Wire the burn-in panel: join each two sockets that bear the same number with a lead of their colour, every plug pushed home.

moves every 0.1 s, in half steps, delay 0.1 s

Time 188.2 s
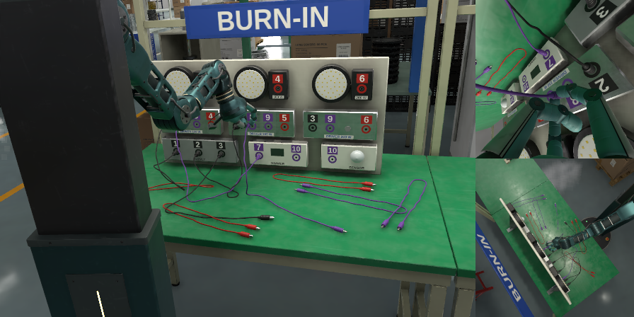C523 R496618607542572555499440580020t500530606i510506648m488507649e444581532

R501516508497506500500
R501520511496508502500
R501518511496506502500
R501512508497504500500
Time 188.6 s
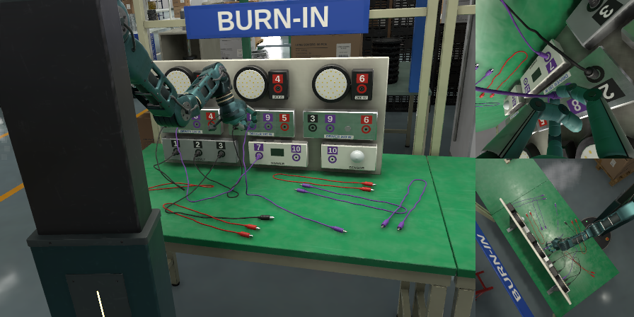C523 R496622609544574552503441581020t500530606i510506648m488507649e444579534

R501508506
R500504503500502500500
R501500506
R502500507
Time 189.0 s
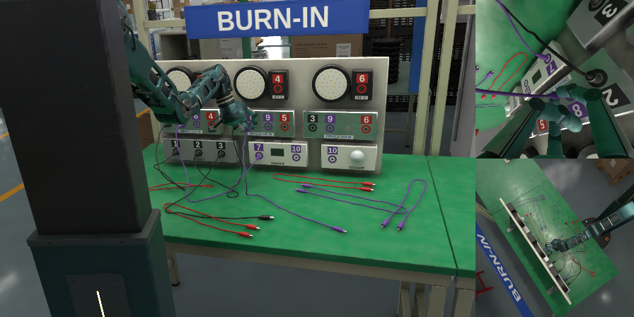C523 R496623610545574550504442581020t500530606i510506648m488507649e445578535

R502500507
R502500507
R501498508
R501498508
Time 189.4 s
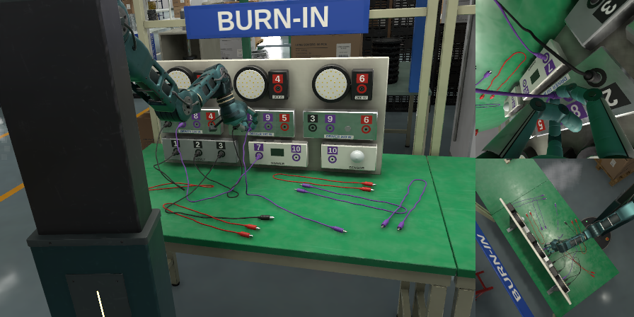C523 R497623612545574550504442581020t500530606i510506648m488507649e445577537

R502500507
R502500507
hold
hold
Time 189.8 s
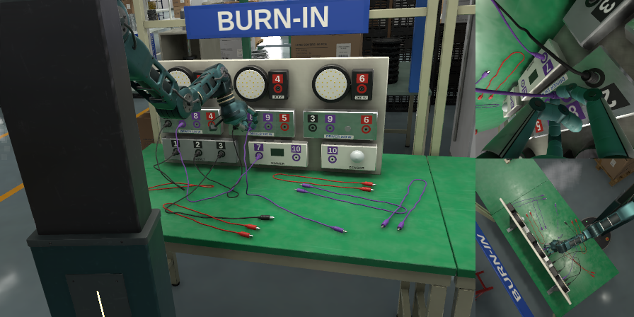C523 R497623613544574550504442582020t500530606i510506648m488507649e446575538

hold
hold
hold
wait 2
R502498504500500500500
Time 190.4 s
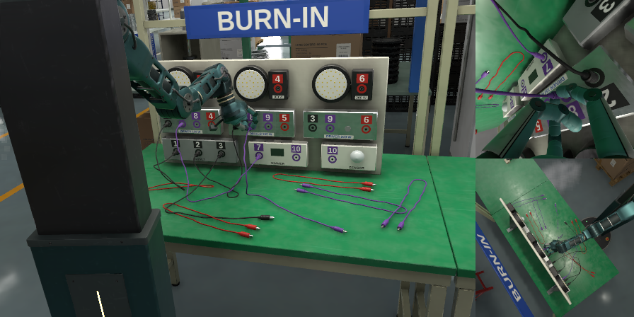C523 R497623613544574550504442582020t500530606i510506648m488507649e446575538

R502498507500498500500
R501498508500498500500
R502498510
hold
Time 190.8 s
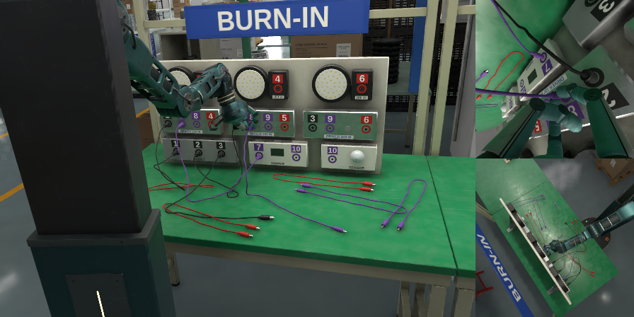C523 R497623614544575550503443582020t500530606i510506648m488507649e446574539

R501498508
R502500507
R502500504
R500500503
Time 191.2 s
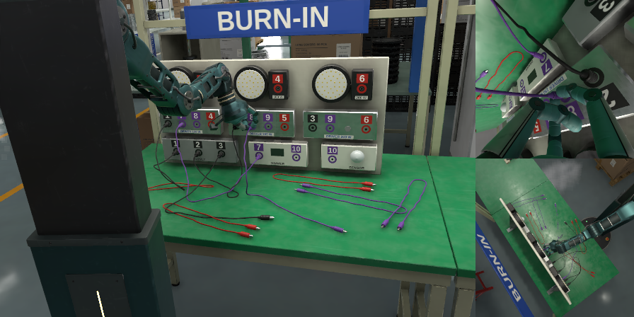C523 R497623614544575550503443582020t500530606i510506648m488507649e446574539

R500498500
hold
hold
Ri496498495m504498496
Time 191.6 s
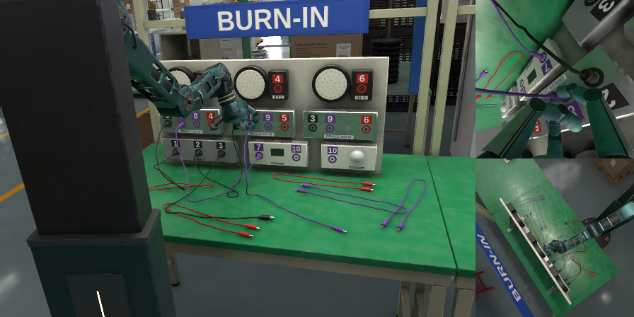C523 R497623614544575550503443582020t500530606i510506648m488507649e446574539

Ri511506498m489506498
hold
Ri511506497m489506497
R498502499i510506503m492504503
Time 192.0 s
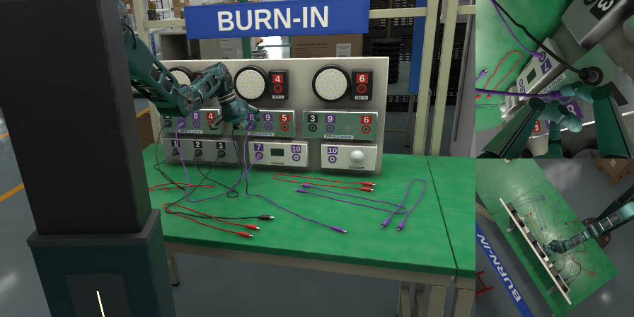C523 R497623614544574551503442582033t500530606i518511646m480511647e446574539

Ri504502506m498501505
Ri499499505m502499505
Ri495497504m502499503
Ri498499503
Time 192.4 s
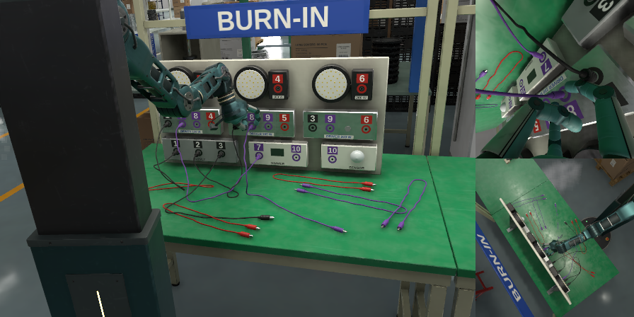C523 R497623614544574551503442582039t500530606i523513650m477513651e446574539

Ri500500502m501500501
hold
hold
R499502492504498498500
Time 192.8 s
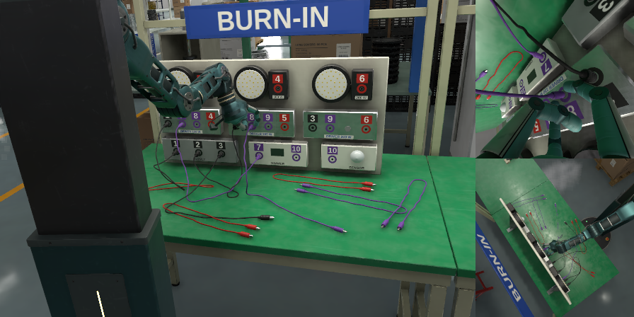C523 R497623614544574551503443582037t500530606i522513653m478513652e446574539

R497502482508496496500
R496504476510496498500
R496502476510496498500
R495502478511494496500
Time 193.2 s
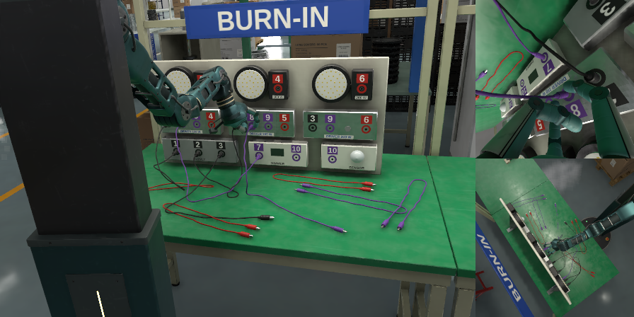C523 R497623611544571555500438579037t500530606i522513653m478513652e444579534

R496502479511494496500
R497502488
hold
hold
